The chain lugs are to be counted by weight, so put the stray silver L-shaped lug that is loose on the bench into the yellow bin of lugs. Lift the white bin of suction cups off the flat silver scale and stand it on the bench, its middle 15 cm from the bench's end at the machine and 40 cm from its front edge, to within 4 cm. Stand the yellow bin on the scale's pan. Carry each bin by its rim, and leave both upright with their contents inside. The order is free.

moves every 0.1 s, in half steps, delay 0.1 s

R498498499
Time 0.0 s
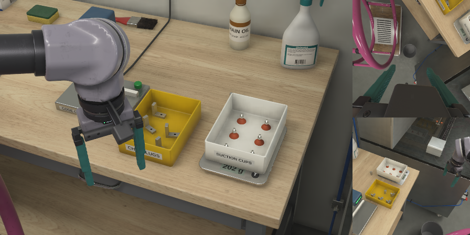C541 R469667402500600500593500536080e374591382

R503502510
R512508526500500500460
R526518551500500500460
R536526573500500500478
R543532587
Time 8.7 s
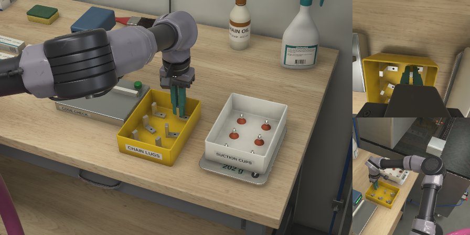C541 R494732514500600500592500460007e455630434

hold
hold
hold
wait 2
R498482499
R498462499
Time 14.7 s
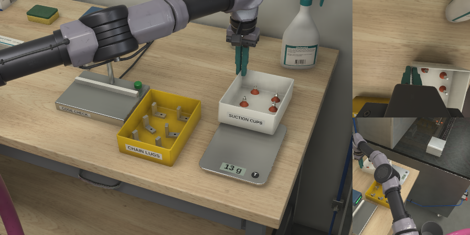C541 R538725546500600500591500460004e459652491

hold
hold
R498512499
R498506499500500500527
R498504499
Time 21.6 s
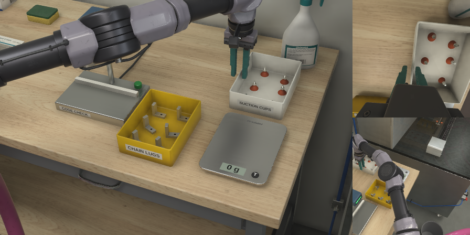C541 R536723543500600500591500459021e460649486

R440458424e499434373
R437480415
R434492413
R432500412
R432500412
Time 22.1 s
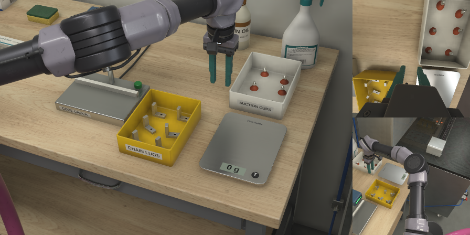C541 R519716521500600500591499459030e458629448

R434502413
R434502413
R435500417502500499500
R439502422e464484417
R454500439e471492440
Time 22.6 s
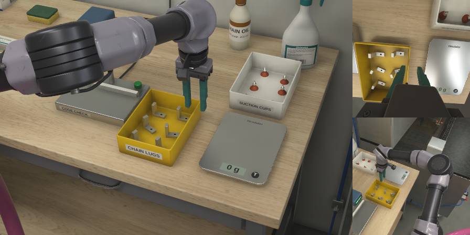C541 R502717498501600501591499459030e448622423

R469500459
R483500480
hold
hold
hold
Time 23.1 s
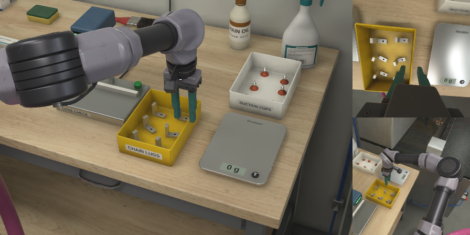C541 R498718493501600501591500459030e446621417

R498514499
R498532499501500502500
R500554500
R500564500499500502500
R500556500
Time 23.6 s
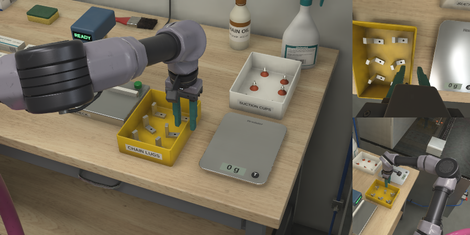C541 R498728493499600500591501459030e449627418

R499536498500500500470
R499514498
hold
hold
hold
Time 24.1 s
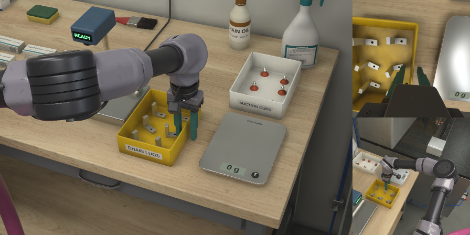C541 R498733493499600500591501459019e450630419

R498496499
hold
R498496499501500502500
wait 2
R499484498
R505468496
R527452492
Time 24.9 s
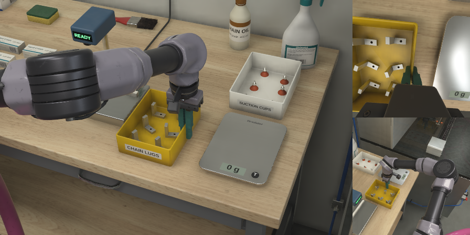C541 R499732493500600500591500459004e450628419

R551444489e501494510
R577454485
R596474479
R606492476
R608498476
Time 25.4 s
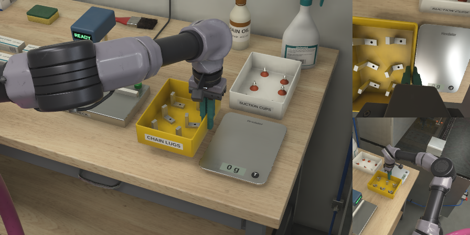C541 R515723490499600500591501460004e451628423

R608502476
R606504478
R598504479
R588502480
R566500484
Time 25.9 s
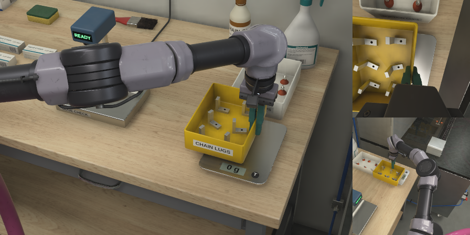C541 R543724484499600500591501459004e460641440

R543498491
R519496494
hold
hold
hold
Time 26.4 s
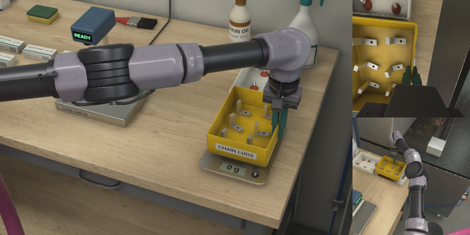C541 R554725482500600500591500459004e463649451

hold
hold
R494496500501500504500
hold
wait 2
R495502497502500501500
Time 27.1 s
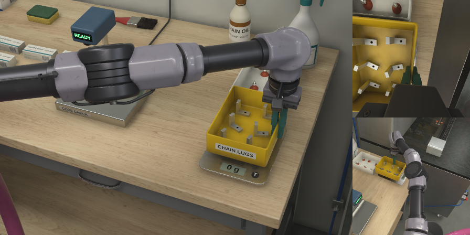C541 R554725483499600500591501459004e463649452

R495510497
R495514497
R496514501501500498517
R496508499
hold
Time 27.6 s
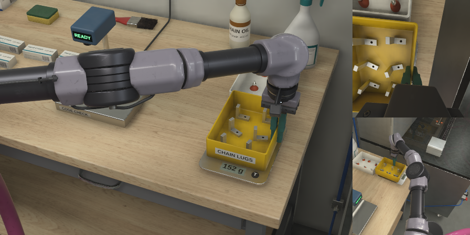C541 R554729482501600501591500459004e463650450

R498500499
hold
hold
hold
hold
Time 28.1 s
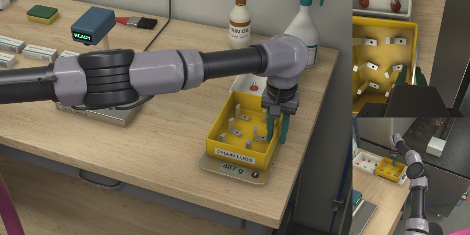C541 R554729482500600501591500459021e463650449

hold
hold
hold
R499498498
hold
hold
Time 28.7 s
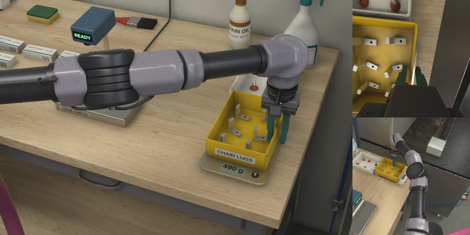C541 R554729482500600501591500459021e463651449

hold
R498478499
R498456499500500500540
R499428498500500500540
R499410498500500500540
R498400499500500500540
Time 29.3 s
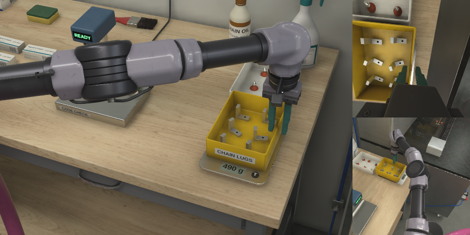C541 R554716482500600501591500459041e462644451

R498404499500500500539
R498424501
R498448501
R498474499
hold
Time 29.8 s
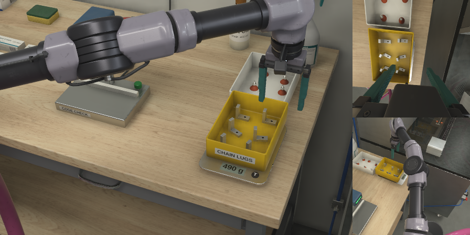C541 R554699483500600501591500459080e460636454

hold
hold
hold
hold
hold
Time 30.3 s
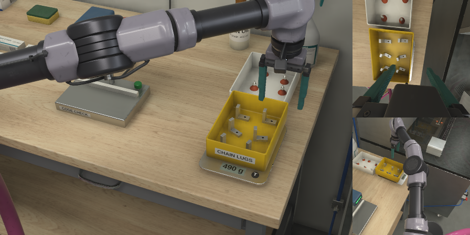C541 R554699482500600501591500459080e460636454

hold
hold
hold
hold
hold
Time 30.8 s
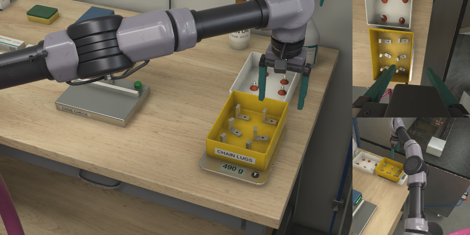C541 R554699482500600501591500459080e460636454

done
